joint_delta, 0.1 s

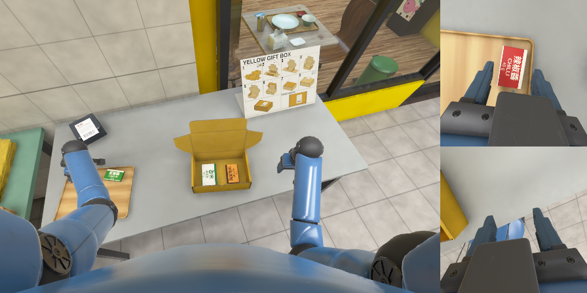R joints 9 0 107 1 -99 -9, 456 -271 907, 14 0 -99, 0 -100 0, 60. L joints 38 23 60 -26 -66 59, 461 626 847, 0 50 -87, 100 0 0, 61. Torso joints 773. Base. Camera 97 -1 1683, 51 0 -86, 1 -100 0

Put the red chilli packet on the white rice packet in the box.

R501500500501500499500 L511539381482573538500 B500500500
